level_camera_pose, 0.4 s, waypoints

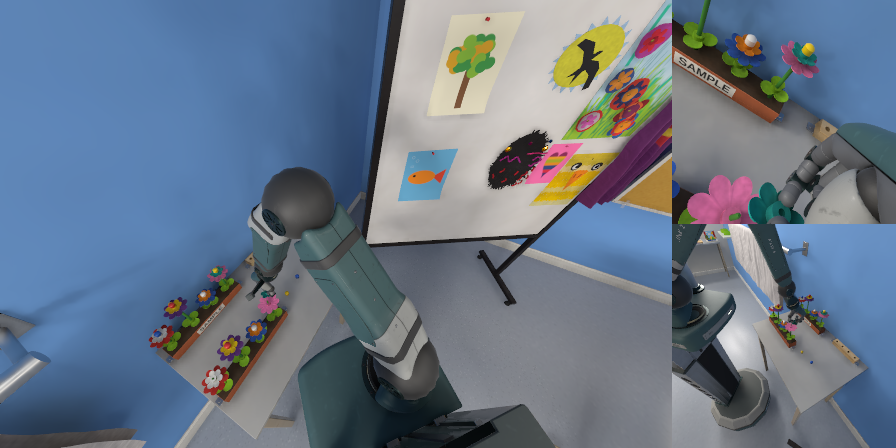R -240 754 355, 17 97 -19, -73 25 64, 4, tips 18 33 106, 19 59 108, 7 44 65. Base. Camera 962, 0 74 67, 100 0 0
R440689339517597481427525564004t500500500i500500500m500500500 B500500500

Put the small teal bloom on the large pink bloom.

R439690335505600492423509563000t500501499i501496498m500500501
